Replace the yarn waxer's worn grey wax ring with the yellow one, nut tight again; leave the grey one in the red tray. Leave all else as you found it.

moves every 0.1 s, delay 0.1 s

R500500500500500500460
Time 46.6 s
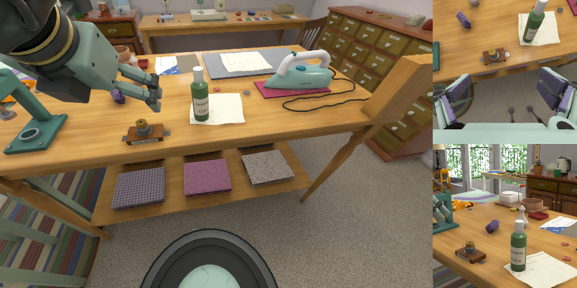C548 R455544317496582557600506498120e415548224

R499501503499500500460
R496503507497499499460
R492506515493499498460
R487509524489498498460e501484523
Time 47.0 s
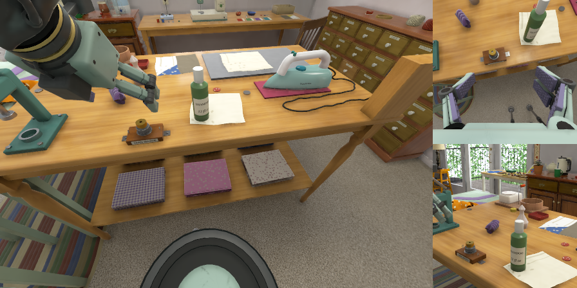C548 R453545321497585553600505499101e415546228

R484511532486497498460e503478532
R482513536484497497460e502482542
R480514539483497497467e499493555
R479516540483496497500e501496558
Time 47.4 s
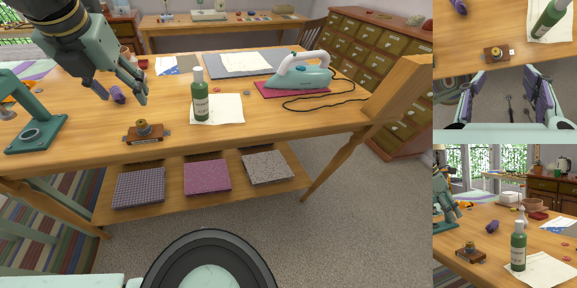C548 R446550335499595532600500502064e415540245

R482519536484496498500e505495550
R484521531484497499500e508494544
R487525524486498500500e507498537
R490527518488498501500e505502529
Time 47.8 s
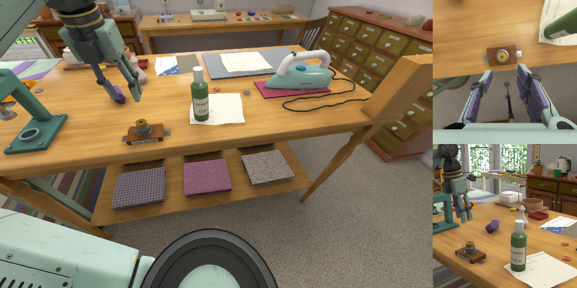C548 R439559348501600509600498507050e418538264

R494524510491499501500e502505518
R498519505494499501500e501505511
R500511501e500503503
R500504500
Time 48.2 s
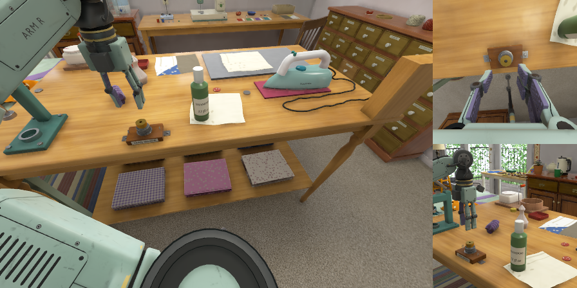C548 R438567351500600500600500508050e418540270

hold
R500500500
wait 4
R500505501
R501512502
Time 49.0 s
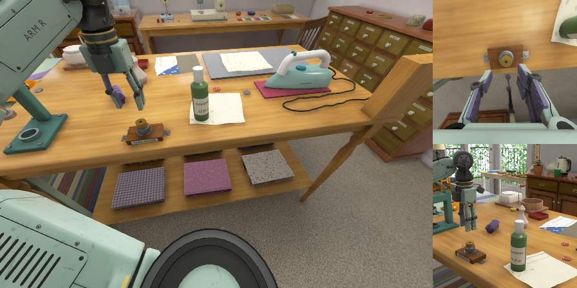C548 R437567351500600500600500508050e418540270

R501521504
R501527504e495511501
R501529504499500500500e495511500
R501526503e495512499
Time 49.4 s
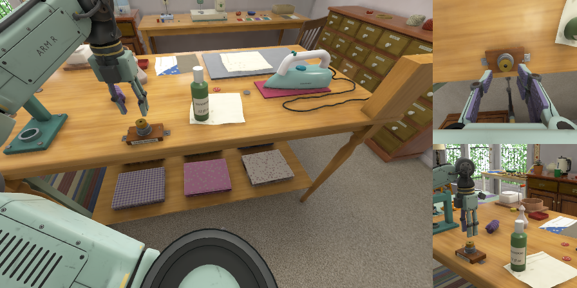C548 R438576352500600500600500508050e416545270

R501523502e496511500
R500518501
R500513500
R500508500
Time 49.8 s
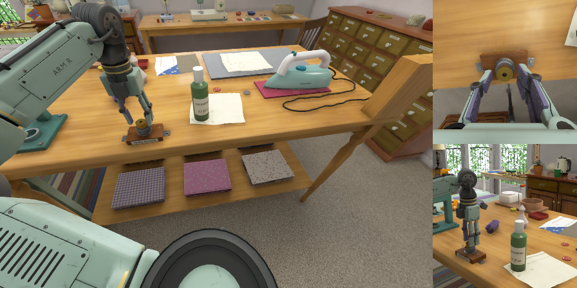C548 R438585353500600499600500508050e415549270

hold
hold
R500500500500501500460
R500500500500501500460
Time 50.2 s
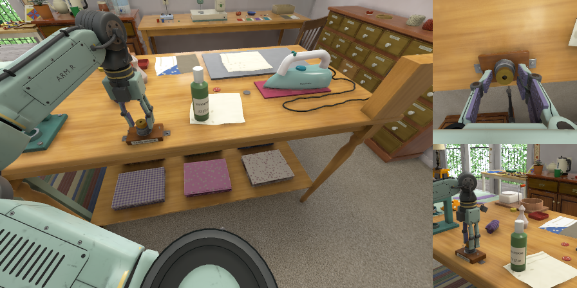C548 R438587353500600500600500508050e414549270

R500500500500500500460
R500500500500500500460
R500500500500500500462
hold
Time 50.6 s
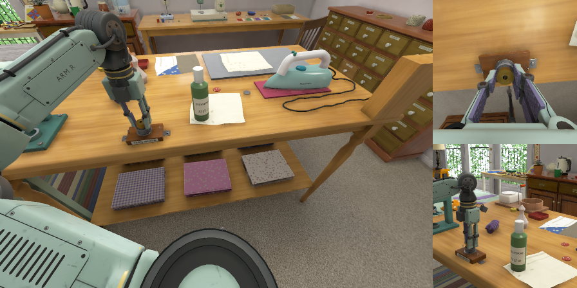C548 R438587353500600500600500508031e414549270

hold
hold
hold
hold
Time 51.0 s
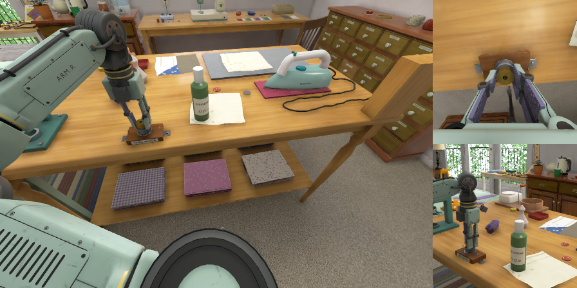C548 R438587353500600499600501508031e414549270

R501500500500498499500
R501500500500493499500
R501500500500474500500e502492496
R501500500500455500500e504485494
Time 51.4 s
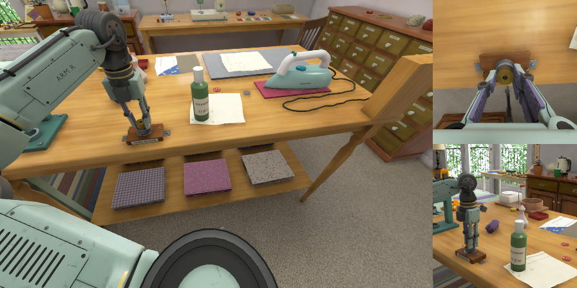C548 R438587353500600499597500523031e415548269

R501500500501444500500
R501500500501442500500e505483494
R501500500500440500500
R501500500500441500500e503492498
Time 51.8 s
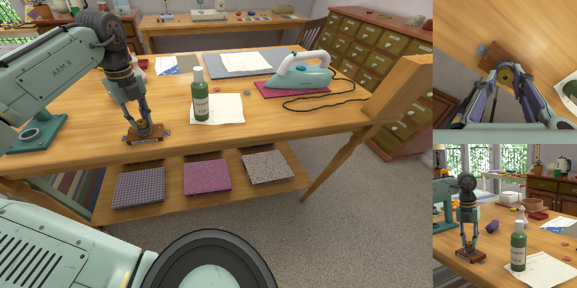C548 R438587353500600500550500586031e417542267

R501500500500441500500
R500500500500441500500e500501501
R500500501500442501500
R500500501500442501500e500500501
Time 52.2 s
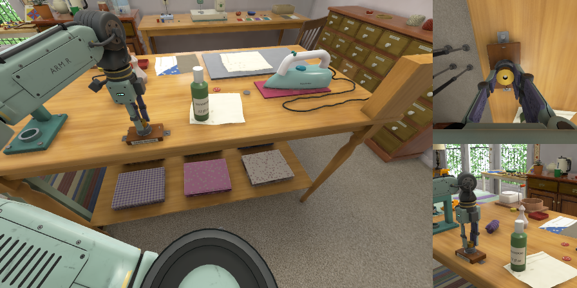C548 R438586353500600499469501595031e417541267

R500500501500442501500
R500500501501442501500e499501500
R500500501501442501500
R500500501501442501500e499503500
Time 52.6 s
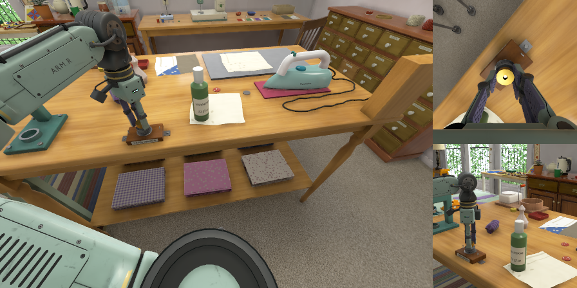C548 R438587353500600499409501541031e417541267

R499499501500441501500
R499499500500442501500e501498499
R499499500500442501500e500500500
R499499500500442501500
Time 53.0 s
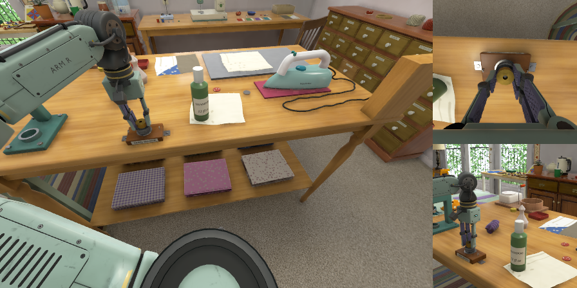C548 R438586353501600499409500459030e417541267

R499498500500442501500e500500500
R499498500500442501500
R499497500500442501500e499502501
R499497500500442501500
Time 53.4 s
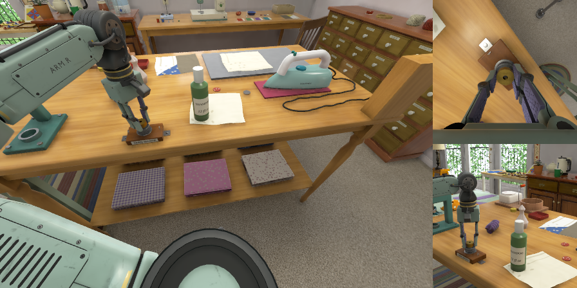C548 R438586353501600500468500405030e417541267

R499497499500441501500e500500500
R500497499500441501500
R500497499500443501500e502496500
R500497499500446501500e501498501
